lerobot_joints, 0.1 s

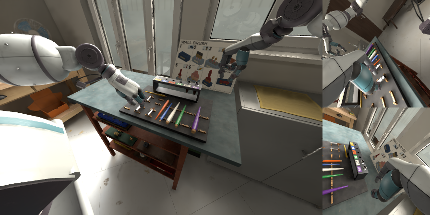R joints 131 16 -75 85 91 -69 4, 771 189 186, -1 0 -100, 41 91 0, 13, tips 22 34 153, 23 81 155, 8 55 93. L joints 112 118 -75 136 121 -48 -65, 444 442 64, 33 8 -94, -37 93 -6, 14, tips 21 -34 153, 23 -82 155, 9 -55 93. Torso joints 269. Camera 240 61 387, 53 55 -64, 72 -69 0
{"right_j1.pos": 131.2, "right_j2.pos": 16.2, "right_j3.pos": -75.3, "right_j4.pos": 85.4, "right_j5.pos": 91.0, "right_j6.pos": -69.4, "right_j7.pos": 4.4, "right_grip.pos": 11, "right_thumb_x.pos": 21.6, "right_thumb_y.pos": 34.4, "right_thumb_z.pos": 152.9, "right_index_x.pos": 23.3, "right_index_y.pos": 81.3, "right_index_z.pos": 154.7, "right_middle_x.pos": 8.5, "right_middle_y.pos": 54.6, "right_middle_z.pos": 93.3, "left_j1.pos": 112.0, "left_j2.pos": 117.8, "left_j3.pos": -74.7, "left_j4.pos": 136.2, "left_j5.pos": 120.8, "left_j6.pos": -48.2, "left_j7.pos": -65.3, "left_grip.pos": 11, "left_thumb_x.pos": 21.4, "left_thumb_y.pos": -34.4, "left_thumb_z.pos": 153.0, "left_index_x.pos": 23.2, "left_index_y.pos": -82.0, "left_index_z.pos": 155.0, "left_middle_x.pos": 9.0, "left_middle_y.pos": -54.8, "left_middle_z.pos": 92.7, "t1.pos": 269.1}

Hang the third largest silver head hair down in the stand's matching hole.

{"right_j1.pos": 131.2, "right_j2.pos": 16.2, "right_j3.pos": -75.3, "right_j4.pos": 85.4, "right_j5.pos": 91.0, "right_j6.pos": -69.4, "right_j7.pos": 4.4, "right_grip.pos": 11, "right_thumb_x.pos": 21.7, "right_thumb_y.pos": 34.4, "right_thumb_z.pos": 152.9, "right_index_x.pos": 23.3, "right_index_y.pos": 81.0, "right_index_z.pos": 154.4, "right_middle_x.pos": 8.4, "right_middle_y.pos": 54.6, "right_middle_z.pos": 93.3, "left_j1.pos": 111.8, "left_j2.pos": 117.8, "left_j3.pos": -75.0, "left_j4.pos": 136.3, "left_j5.pos": 120.5, "left_j6.pos": -47.8, "left_j7.pos": -65.3, "left_grip.pos": 11, "left_thumb_x.pos": 21.5, "left_thumb_y.pos": -33.6, "left_thumb_z.pos": 153.1, "left_index_x.pos": 23.1, "left_index_y.pos": -81.9, "left_index_z.pos": 155.0, "left_middle_x.pos": 9.0, "left_middle_y.pos": -54.8, "left_middle_z.pos": 92.8, "t1.pos": 269.1}
